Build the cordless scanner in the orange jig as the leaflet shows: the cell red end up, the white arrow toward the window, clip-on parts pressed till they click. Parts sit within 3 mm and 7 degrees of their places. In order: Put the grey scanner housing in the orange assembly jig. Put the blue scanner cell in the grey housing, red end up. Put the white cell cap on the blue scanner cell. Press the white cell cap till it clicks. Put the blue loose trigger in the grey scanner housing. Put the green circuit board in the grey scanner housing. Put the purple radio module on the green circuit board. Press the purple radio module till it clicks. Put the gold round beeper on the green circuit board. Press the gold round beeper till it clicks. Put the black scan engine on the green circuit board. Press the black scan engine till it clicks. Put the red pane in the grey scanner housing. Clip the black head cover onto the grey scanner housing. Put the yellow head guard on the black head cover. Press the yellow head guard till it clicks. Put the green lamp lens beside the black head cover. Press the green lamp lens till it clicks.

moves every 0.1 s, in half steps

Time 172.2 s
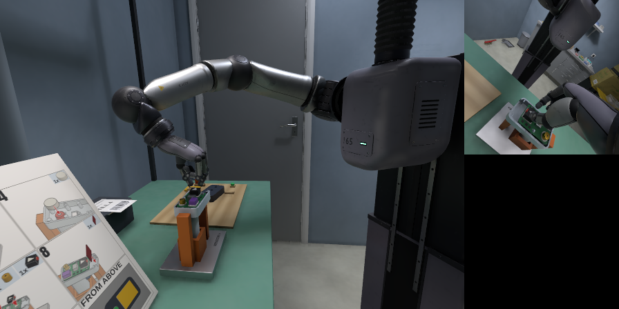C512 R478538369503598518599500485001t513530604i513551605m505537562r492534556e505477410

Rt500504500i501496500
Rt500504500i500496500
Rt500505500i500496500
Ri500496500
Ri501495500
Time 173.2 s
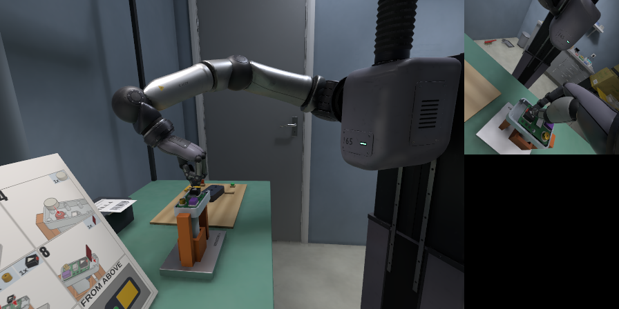C512 R478538369503598518599500485000t513536604i515545606m505537559r492534553e505477410

R502516499t500504498
R502520499i500496498r500501498
R502522499i501496499
R502528499t501511496i502489496
R502532499t503521490i504479490
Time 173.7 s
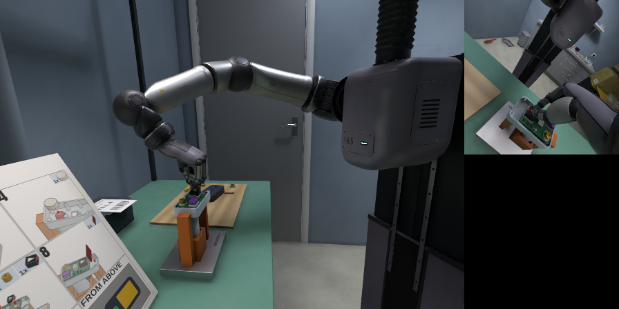C512 R478540369502598518599500484000t513536604i515544605m505537557r492535550e504478409

Rt504528485i505473484m500500498r500500499
Rt504529486r500500498
Rt504528486i505474485m500500498
R502528499m500500498r500501498
R502518499
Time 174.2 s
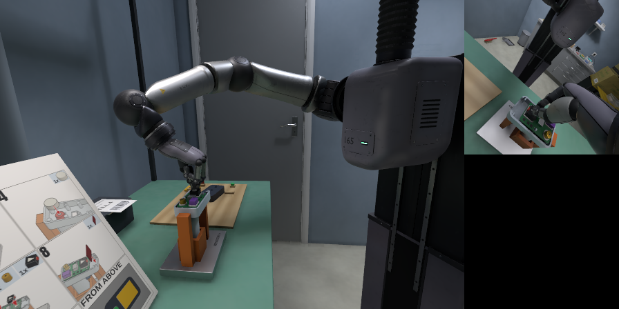C512 R478540369502598518599501484000t512537604i514543605m505537554r492536548e504478409

R503508501m500501498
Rr500500499
R502506499
hold
hold
